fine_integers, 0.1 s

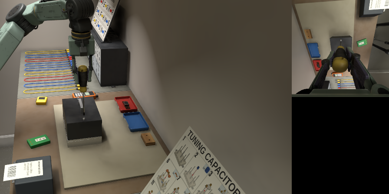R 609 -48 299, 2 5 -100, -100 5 -2, 32. Base. Camera 474 -1078 750, 31 84 -45, 95 -31 7
60921,-4803,29892,-21274,22421,265,3173,0,0,0

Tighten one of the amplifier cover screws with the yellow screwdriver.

60894,-4882,29814,-20312,23293,245,2278,16,-5,1
